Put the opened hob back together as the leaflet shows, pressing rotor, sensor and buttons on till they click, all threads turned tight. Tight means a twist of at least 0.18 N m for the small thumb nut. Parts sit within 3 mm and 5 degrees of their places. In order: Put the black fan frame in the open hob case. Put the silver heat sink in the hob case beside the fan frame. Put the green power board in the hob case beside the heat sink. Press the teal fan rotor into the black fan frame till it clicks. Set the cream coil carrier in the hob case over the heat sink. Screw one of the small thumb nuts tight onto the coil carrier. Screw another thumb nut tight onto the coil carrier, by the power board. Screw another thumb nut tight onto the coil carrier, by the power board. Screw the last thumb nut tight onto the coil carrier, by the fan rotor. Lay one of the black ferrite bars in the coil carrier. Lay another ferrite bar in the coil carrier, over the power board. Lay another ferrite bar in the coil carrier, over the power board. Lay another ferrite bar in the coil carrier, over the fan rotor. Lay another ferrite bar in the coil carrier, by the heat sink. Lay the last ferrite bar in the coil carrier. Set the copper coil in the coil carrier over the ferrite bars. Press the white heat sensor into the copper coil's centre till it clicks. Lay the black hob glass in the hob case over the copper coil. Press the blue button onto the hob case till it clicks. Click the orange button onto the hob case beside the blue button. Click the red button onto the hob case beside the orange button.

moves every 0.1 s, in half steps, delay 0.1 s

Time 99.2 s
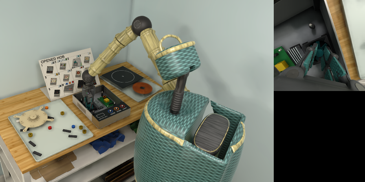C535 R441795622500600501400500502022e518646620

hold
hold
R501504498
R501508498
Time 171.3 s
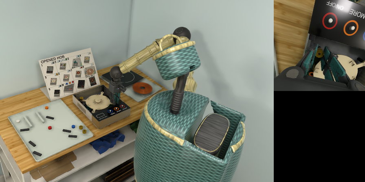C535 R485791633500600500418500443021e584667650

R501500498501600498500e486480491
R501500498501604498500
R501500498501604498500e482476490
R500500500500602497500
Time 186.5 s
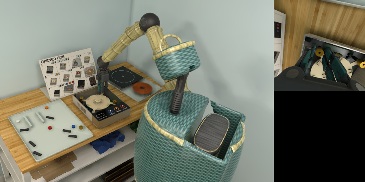C535 R460789663500600500571500430030e531642625

R498500499500394500500
R500500497499394502500
R500500497499392502500e552540544
R501502498500392500500
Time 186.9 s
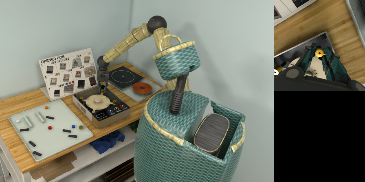C535 R460789663500600500600500504030e542648635

R500502500500392500500e546542536
R498500499500394500500
R500500497500394500500e539540531
R500500497499392502500
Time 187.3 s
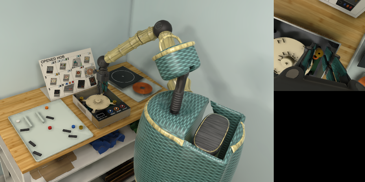C535 R460789664500600500565500576030e552657643

R501500498499392502500
R498500499500394500500e527536520
R498500496500394500500
R500500497500394500500e524534518
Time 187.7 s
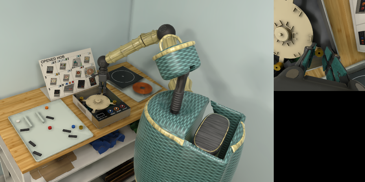C535 R461789664500600500499500600030e559666648

R501500498500396500500
R500500500499396502500
R498500499499398502500e517526511
R498500499500398500500
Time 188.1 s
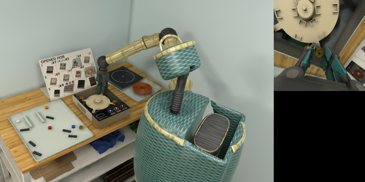C535 R461790663500600500421500561030e564672651

R500500497500398500500e515526510
R498500499500398500500
R501502498500398500500
R498498499499408502500e512520508
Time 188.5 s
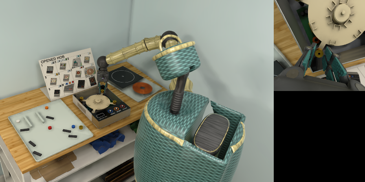C535 R461790663501600500401501487030e567677653

R500498497499426502500
R501500498500450500488
R500498500500478500500
R498498499
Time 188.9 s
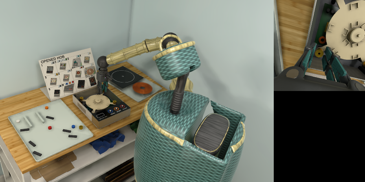C535 R461790663500600500423500436027e568680655

hold
hold
R498498499500500500496
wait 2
R498498499500524500500
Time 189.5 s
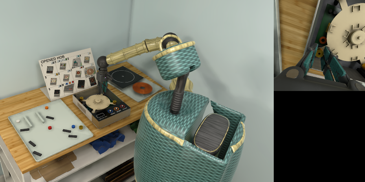C535 R461790663500600500425500434021e568680655

R498498499502550501500e498494499
R498498499502574501500
R498498499500592500500e490484494
R498498499501602498500
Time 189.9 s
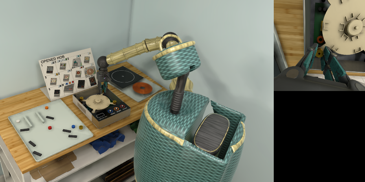C535 R461790663500600500411500455021e568679654

R498498499501604498500e488480492
R498498499501602498500
R498498499500602500500e485476490
R498498499501604498500
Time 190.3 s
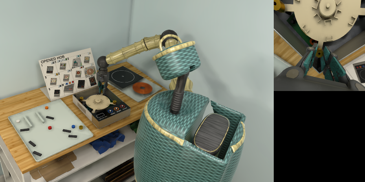C535 R461790663500600500404500529021e565674652

R498498499501604498500e482474487
R498498499501604498500
R498498499500606500500e479472485
R498498499500608500500
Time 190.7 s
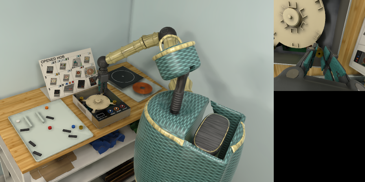C535 R461790663500600500463500593021e561668650

R498498499501608498500e474466481
R498498499501606498500
R498498499501608498500
R498498499501610498500e464462472
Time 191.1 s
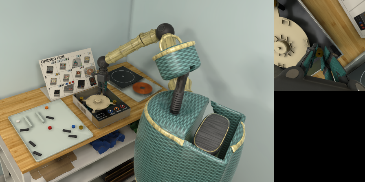C535 R461790663500600500542500591021e556661645

R498498499501608498500
R500498500500608500500
R500498500501608498500e453460463
R500498500501606498500
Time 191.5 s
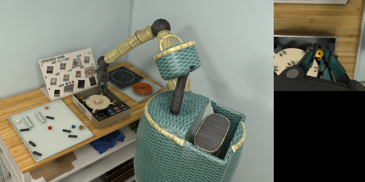C535 R461790663500600499592501540021e547653639

R500498500501608498500e445464456
R500498500501608498500
R500498500503608497500e441468452
R500498500503608497500
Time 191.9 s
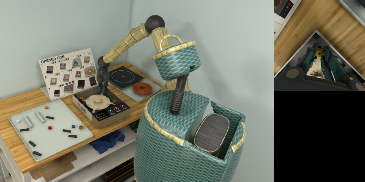C535 R461790663499600499587501451021e536645630

R500498500501608498500
R500498500501608498500e439482448
R500496500501608498500
R500496503501592498500
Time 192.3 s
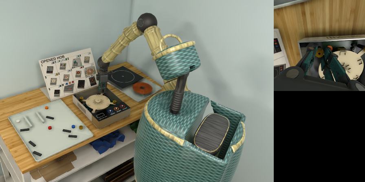C535 R460790663499600500523500403021e523640620

R500496503501570498510
R500496503501544498509
R500496503501518498500
R501500498
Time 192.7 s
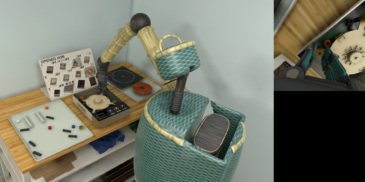C535 R460790664500600500469500405031e514639612

hold
R501500498500484500500
R501500498500460500500
R501500498500432500500
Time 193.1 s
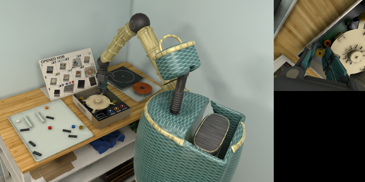C535 R460790663500600500472500404030e514639612

R500500500500404500500
R500500500499388502500e563514553
R498500499499386502500e567520557
R500500497500388500500
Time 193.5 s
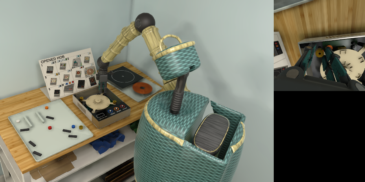C535 R460790663500600500527500404030e524640620

R500500497500388500500e561526552
R500500497500386500500
R500500500499386502500e561538552
R500500500497386500500
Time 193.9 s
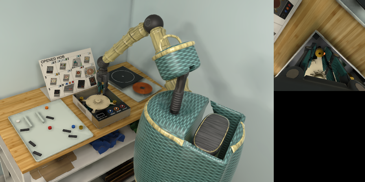C535 R460790663500600501595500468030e537646631

R500500500500386500500e555542544
R500500497500386500500
R500498497500386500500e547542537
R500498497499388502500
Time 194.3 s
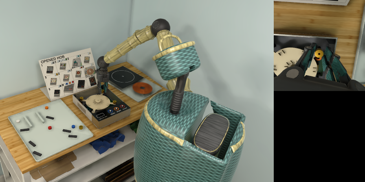C535 R461790664500600500585500553031e549655640

R500502497499390502500e536540528
R498500499500392500500
R498500499500392500500e529538522
R500498497500392500500
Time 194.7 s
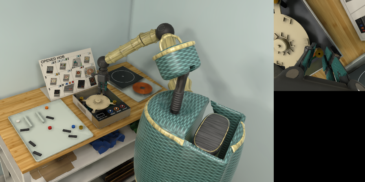C535 R460790664500600500517500599031e557663647

R501500498499394502500e526536519
R498500499499396502500
R500500497500396500500e524538518
R500498497500398500500e527540518
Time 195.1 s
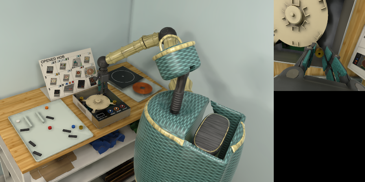C535 R461790663500600499448500585031e563670651

R501500498499398502500
R500500500499396502500e514524509
R498500499500412500500
R498498499500432500488e506514505
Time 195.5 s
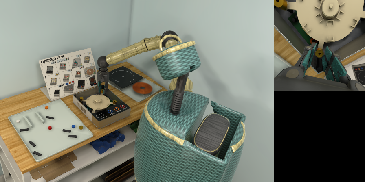C535 R461790664500600499401500514030e567678654

R500498497500460500500
R501500498500486500500
hold
hold
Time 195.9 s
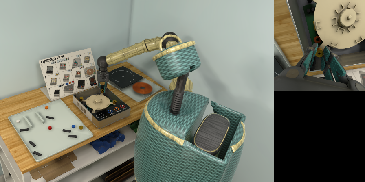C535 R460790664500600500402500481022e568679654

R501500498500500500495
hold
hold
R501500498500524500500
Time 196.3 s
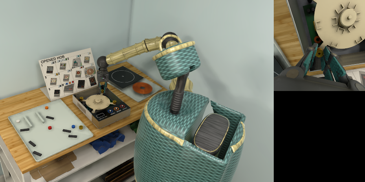C535 R460790664500600500402500481022e568679654

R500500497500552500500
R500500497500578500500e476460485
R500500497501596498500
R501500498501604498500
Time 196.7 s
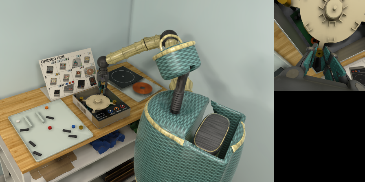C535 R460790664500600499403500525022e565675653

R501500498501606498500e479470485
R501500498501604498500
R501500498501602498500e477470483
R501500498501604498500
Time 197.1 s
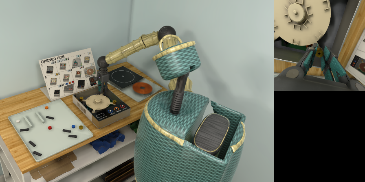C535 R460790663500600500442500581022e561667649

R501500498501608498500e468466479
R500500500500610497500
R500500500500608497500
R500500500501608498500e459460471
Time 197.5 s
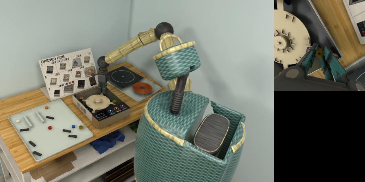C535 R460790663500600499529501596022e555660645

R501500498501612498500
R500500500501614498500e450458460
R500500500501614498500
R500500500503616497500e442462454
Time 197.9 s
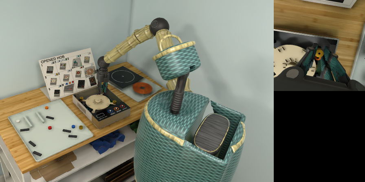C535 R460790663499600499591501541022e546652638

R500498500501614496500
R502498501500614497500
R502498501501614498500
R502498501503614497500e435474447
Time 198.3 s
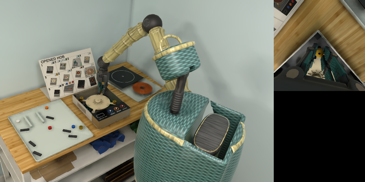C535 R460791663499600499590500456022e533644628

R500498500503614497500
R502498501501614498500
R502498501501614498500e437488444
R502498501501608498500
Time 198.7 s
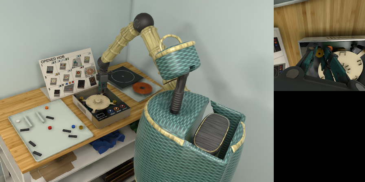C535 R460791663499600499525500403022e520640617

R502498501501586498500
R502498501503558497510e465498467
R500498500501528498508
R500498500
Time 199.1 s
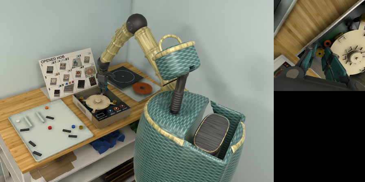C535 R461791663500600500468500405032e510639608

hold
R498500499501492498500
R498500499501470498500
R500500497500444500500
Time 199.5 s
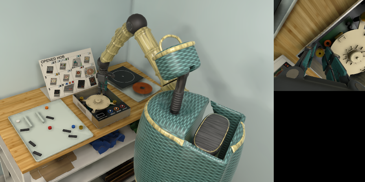C535 R461790664500600500469500405030e509639608

R501500498499414502500
R501500498500394500500e558506552
R500498500500386500500
R498498499500386500500
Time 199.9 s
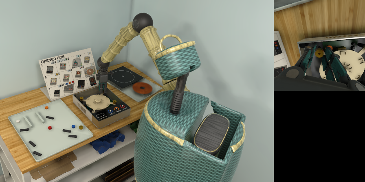C535 R461791663500600501539500408030e518639615

R498500499497386500500e563522553
R500500497497388500500
R500502500499388502500e563530553
R500500500500386500500
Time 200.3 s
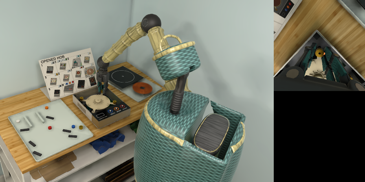C535 R460790663500600500592500461030e531643626

R501500498500386500500e561536549
R500500497499386502500
R500500497499386502500e555542544
R498500499500388500500
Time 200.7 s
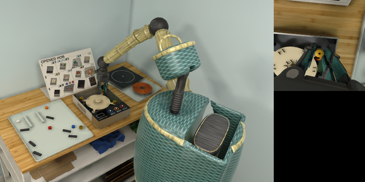C535 R461791663500600500589500545030e544651637

R498500499500388500500e543542533
R500500497499390502500
R501498498499392502500
R501498498500392500500e532536524
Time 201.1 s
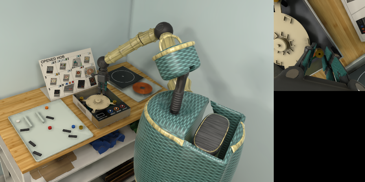C535 R461791663500600500515500599030e554660645

R497500497500394500500
R498500499499396502500e526536519
R500500497499396502500
R501500498500396500500e521530515
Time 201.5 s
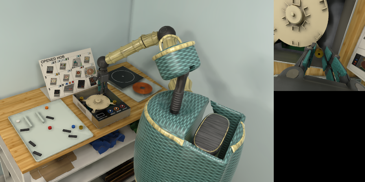C535 R460791664500600500438500579030e560668649

R498498499500396500500e526542519
R500500497499398502500
R501500498499406502500e519528511
R498498499500424500500
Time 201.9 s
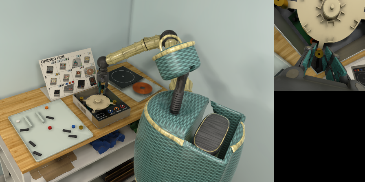C535 R461791663500600500402500521030e565675653

R498500499500450500488
R498498499500476500500
hold
hold
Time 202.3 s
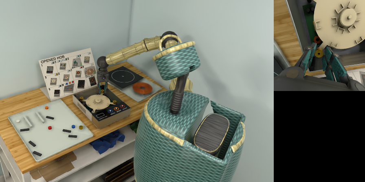C535 R460790664500600500402500480030e567678654

hold
hold
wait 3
R500500497500522500500
R500500497500548500500e498496499
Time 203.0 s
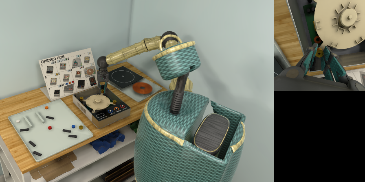C535 R461790664500600500402500481022e567678654

R500500497500574500500
R500500497501592498500e488482492
R500500497501602498500
R500500497500604500500e485476490
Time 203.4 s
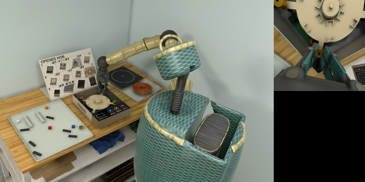C535 R461790664500600500403500523022e565675653

R500498497500604500500
R500498497501606498500e478472486
R500498497501608498500
R498498499501606498500e475470484
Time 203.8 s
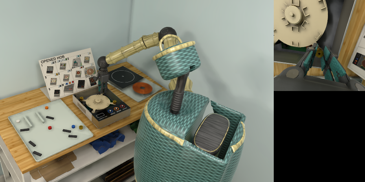C535 R461791664500600500457500590022e562669650

R500498497500606500500
R500498497500606500500
R500498497500606497500e467466477
R498498499500606497500
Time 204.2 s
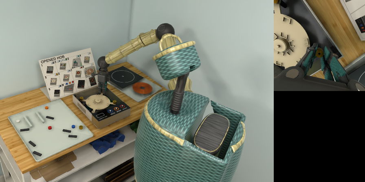C535 R461791664499600500536500593022e556661646

R498498499500606500500e462462471
R498498499501606498500e459462468
R498498499501604498500
R498498499501604498500e453460460
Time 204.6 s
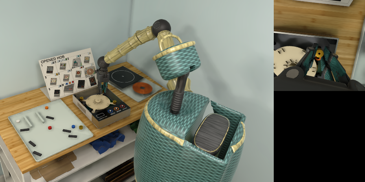C535 R461791664500600499593501538022e548654640

R498498499501606498500
R500496500501606498500e447464455
R500496500501606498500e445468454
R500496500503606497500e442472454
